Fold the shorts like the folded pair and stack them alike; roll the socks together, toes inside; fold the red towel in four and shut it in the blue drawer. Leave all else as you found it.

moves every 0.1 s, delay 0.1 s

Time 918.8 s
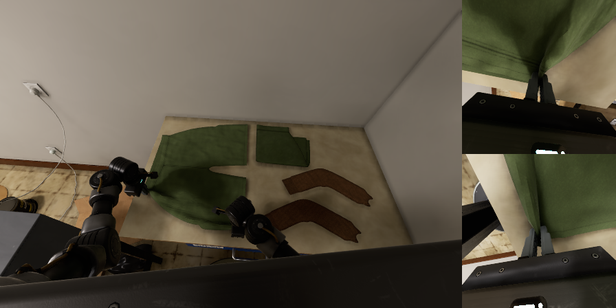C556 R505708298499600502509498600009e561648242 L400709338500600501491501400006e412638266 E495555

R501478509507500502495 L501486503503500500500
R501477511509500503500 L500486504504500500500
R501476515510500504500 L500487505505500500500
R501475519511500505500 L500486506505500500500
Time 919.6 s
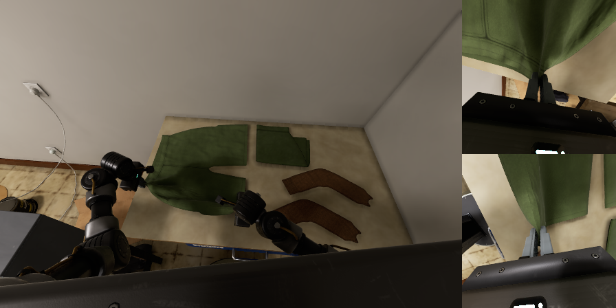C556 R506686311488594532511470595007e579645255 L400697342502599514492514401006e417640264 E495555

R502476525512500504500 L501489507505500500500
R501477524510500504500 L501489508505500500500
R502478524509500504500 L500491507504500500500
R502479524509500504500 L500492507504500499500
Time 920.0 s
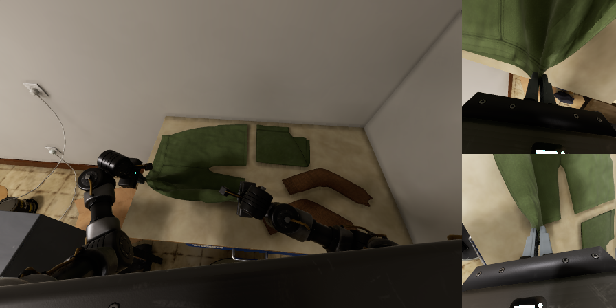C556 R507678320484588545513456589004e586641265 L401692345502598520491520402006e419640264 E495555

R502481523509500503500 L500492507504500499500
R502483523508500503500 L501492507504500500500
R502485521507500503490 L501494507504500500500
R502486520507500503500e508489516 L500495506504500500500
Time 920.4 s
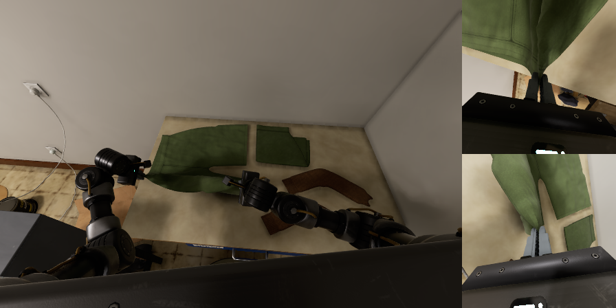C556 R508670330480580556515446583004e592636276 L401689348502597526492526404006e419640265 E495555

R501486519507500502500e507489517 L500496506503500500500
R501489517506500502500e506489516 L500496505503500500500
R502492513e506490514 L500497503
R501497505e503496504
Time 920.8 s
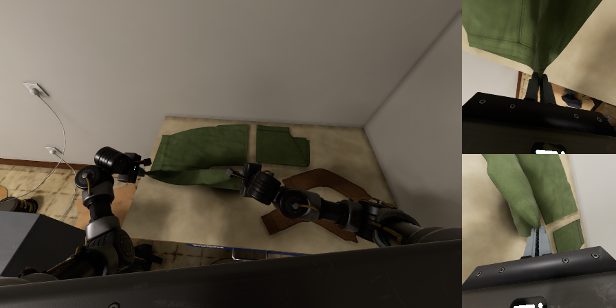C556 R509664339477574564517439577003e595631283 L401687351503595531492531405006e419640265 E495555

Re501499502
hold
hold
hold
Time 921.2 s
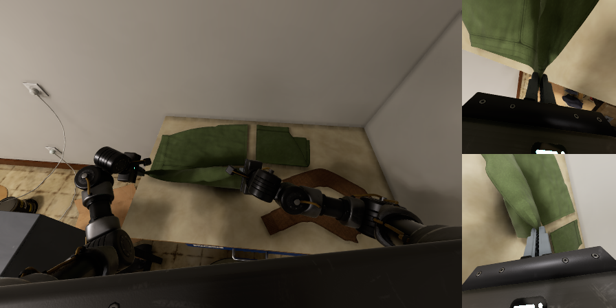C556 R508663339477574564517439577003e595630283 L401687351503595531492531405006e419640265 E495555

hold
hold
L500500500
hold
hold
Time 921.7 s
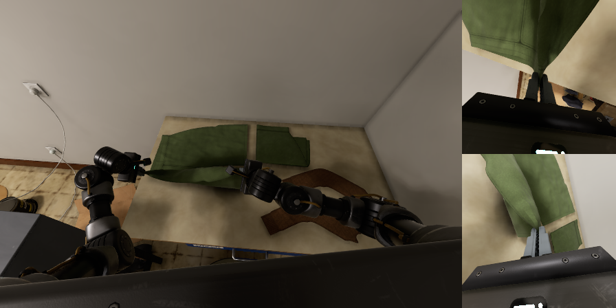C556 R508663339477574564517439577003e595631283 L401687351503595531492531405006e419640265 E495555

hold
hold
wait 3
B503500500
B513500500
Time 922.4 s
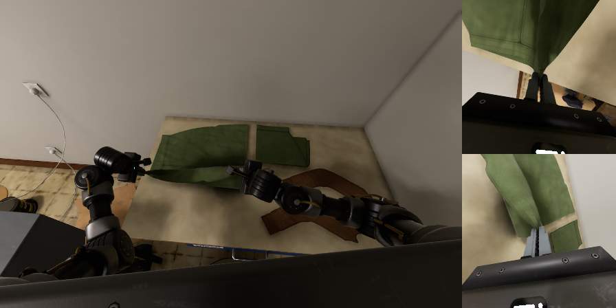C556 R508663339477574564517439577003e595631283 L401687351503595531492531405006e419640265 E495555

B528500500
R500502504500500500500 B542500500
B552500500
B558500499
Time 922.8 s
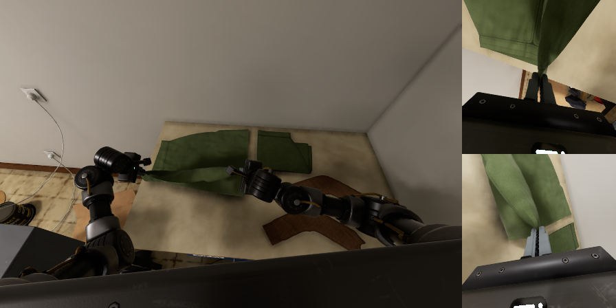C555 R508663340477573564517438577003e596630282 L401687351502595531492531405006e419640263 E495555

B560500499
B558500500
B551500500
B542500500
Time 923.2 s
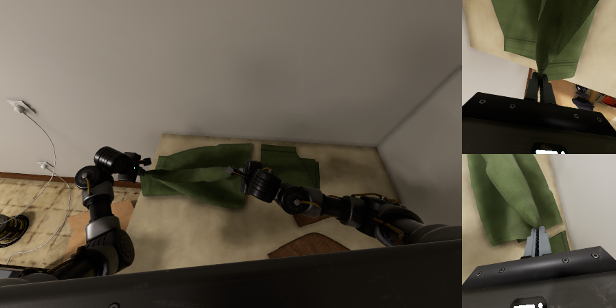C556 R509664339477574564517439577003e596630280 L401687351503595531492531405006e419640261 E495555

B530500500
B517500500
hold
hold
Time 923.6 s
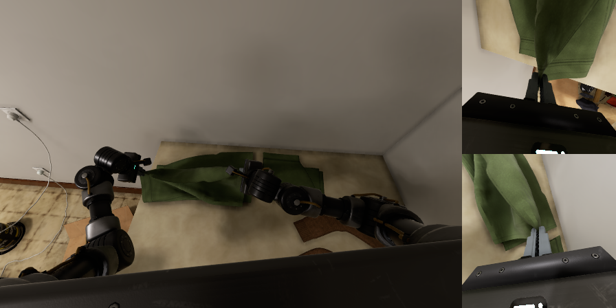C556 R509664338477574563517439577003e596630282 L401688350503595530492530405006e419640263 E495555

hold
hold
hold
hold
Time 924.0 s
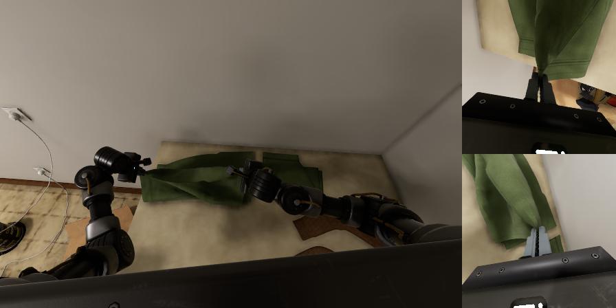C556 R508663339477573564517439577003e596630284 L401687351503595531492531405006e419640264 E495555

hold
hold
hold
R501503508499500499500 L501501501499500500500
